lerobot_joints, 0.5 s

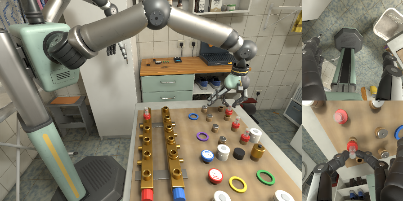R joints -55 135 -10 52 -31 59 -11, 519 -720 96, 1 0 -100, -49 87 0, 10, tips 0 -15 144, 23 92 138, 0 13 146, -23 90 139. L joints 136 6 -105 106 -65 41 -76, 408 -47 239, 0 0 -100, 0 -100 0, 126, tips 0 76 145, 23 -74 147, 0 -74 147, -23 -74 147. Torso joints 738. Base. Camera -132 -881 482, 60 61 -52, 70 -71 -4
{"right_j1.pos": -54.6, "right_j2.pos": 134.5, "right_j3.pos": -9.9, "right_j4.pos": 51.6, "right_j5.pos": -30.5, "right_j6.pos": 59.0, "right_j7.pos": -10.7, "right_grip.pos": 8, "right_thumb_x.pos": 0.0, "right_thumb_y.pos": -15.0, "right_thumb_z.pos": 144.2, "right_index_x.pos": 23.0, "right_index_y.pos": 91.8, "right_index_z.pos": 137.6, "right_middle_x.pos": 0.0, "right_middle_y.pos": 12.7, "right_middle_z.pos": 145.8, "right_ring_x.pos": -23.0, "right_ring_y.pos": 90.0, "right_ring_z.pos": 139.1, "left_j1.pos": 136.4, "left_j2.pos": 5.5, "left_j3.pos": -105.4, "left_j4.pos": 106.4, "left_j5.pos": -65.3, "left_j6.pos": 41.1, "left_j7.pos": -76.3, "left_grip.pos": 100, "left_thumb_x.pos": 0.0, "left_thumb_y.pos": 75.7, "left_thumb_z.pos": 144.9, "left_index_x.pos": 23.0, "left_index_y.pos": -74.1, "left_index_z.pos": 146.5, "left_middle_x.pos": 0.0, "left_middle_y.pos": -74.1, "left_middle_z.pos": 146.5, "left_ring_x.pos": -23.0, "left_ring_y.pos": -74.1, "left_ring_z.pos": 146.5, "t1.pos": 737.7, "forward.pos": 0.0, "left.pos": 0.0, "turn_left.pos": 0.0}

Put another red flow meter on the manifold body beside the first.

{"right_j1.pos": -29.5, "right_j2.pos": 139.1, "right_j3.pos": -28.6, "right_j4.pos": 80.8, "right_j5.pos": -23.4, "right_j6.pos": 49.3, "right_j7.pos": -41.9, "right_grip.pos": 0, "right_thumb_x.pos": 0.0, "right_thumb_y.pos": -1.5, "right_thumb_z.pos": 138.6, "right_index_x.pos": 23.0, "right_index_y.pos": 78.6, "right_index_z.pos": 144.6, "right_middle_x.pos": 0.0, "right_middle_y.pos": -8.2, "right_middle_z.pos": 135.8, "right_ring_x.pos": -23.0, "right_ring_y.pos": 84.7, "right_ring_z.pos": 142.6, "left_j1.pos": 136.4, "left_j2.pos": 5.5, "left_j3.pos": -105.4, "left_j4.pos": 106.4, "left_j5.pos": -65.3, "left_j6.pos": 41.1, "left_j7.pos": -76.4, "left_grip.pos": 100, "left_thumb_x.pos": 0.0, "left_thumb_y.pos": 75.8, "left_thumb_z.pos": 144.9, "left_index_x.pos": 23.0, "left_index_y.pos": -74.1, "left_index_z.pos": 146.5, "left_middle_x.pos": 0.0, "left_middle_y.pos": -74.1, "left_middle_z.pos": 146.5, "left_ring_x.pos": -23.0, "left_ring_y.pos": -74.1, "left_ring_z.pos": 146.5, "t1.pos": 737.7, "forward.pos": 0.1, "left.pos": -0.2, "turn_left.pos": 0.0}
